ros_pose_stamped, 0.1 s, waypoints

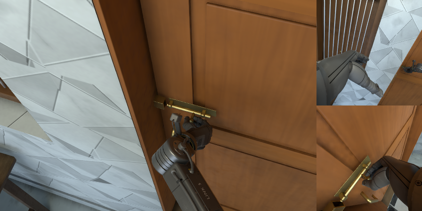R 441 -600 1346, 81 -11 -58, -35 -87 -33, 6, tips 13 25 105, 17 44 104, 3 42 102, -10 43 102, -24 44 92. L 440 106 1535, -19 -86 -47, -94 30 -17, 81, tips 13 10 103, 18 -89 104, 3 -89 105, -11 -90 102, -24 -88 86. Camera 0 -397 2376, 45 -12 -89, -42 -90 -9
right_pose: {position: {x: 0.4408, y: -0.5997, z: 1.3461}, orientation: {x: -0.856, y: 0.242, z: -0.452, w: 0.067}}
right_gripper: {position: 0.0057}
right_thumb: {thumb_x: 0.0130, thumb_y: 0.0247, thumb_z: 0.1047}
right_index: {index_x: 0.0167, index_y: 0.0441, index_z: 0.1041}
right_middle: {middle_x: 0.0034, middle_y: 0.0418, middle_z: 0.1022}
right_ring: {ring_x: -0.0104, ring_y: 0.0429, ring_z: 0.1024}
right_little: {little_x: -0.0236, little_y: 0.0436, little_z: 0.0918}
left_pose: {position: {x: 0.4400, y: 0.1065, z: 1.5346}, orientation: {x: 0.470, y: -0.718, z: 0.358, w: 0.369}}
left_gripper: {position: 0.0806}
left_thumb: {thumb_x: 0.0126, thumb_y: 0.0103, thumb_z: 0.1033}
left_index: {index_x: 0.0178, index_y: -0.0890, index_z: 0.1043}
left_middle: {middle_x: 0.0034, middle_y: -0.0895, middle_z: 0.1053}
left_ring: {ring_x: -0.0106, ring_y: -0.0901, ring_z: 0.1021}
left_little: {little_x: -0.0236, little_y: -0.0879, little_z: 0.0858}

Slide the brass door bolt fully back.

right_pose: {position: {x: 0.4332, y: -0.6061, z: 1.3480}, orientation: {x: -0.855, y: 0.243, z: -0.453, w: 0.067}}
right_gripper: {position: 0.0000}
right_thumb: {thumb_x: 0.0150, thumb_y: 0.0445, thumb_z: 0.0982}
right_index: {index_x: 0.0172, index_y: 0.0392, index_z: 0.1019}
right_middle: {middle_x: 0.0034, middle_y: 0.0432, middle_z: 0.1033}
right_ring: {ring_x: -0.0104, ring_y: 0.0436, ring_z: 0.1024}
left_pose: {position: {x: 0.4362, y: 0.1033, z: 1.5358}, orientation: {x: 0.470, y: -0.718, z: 0.358, w: 0.367}}
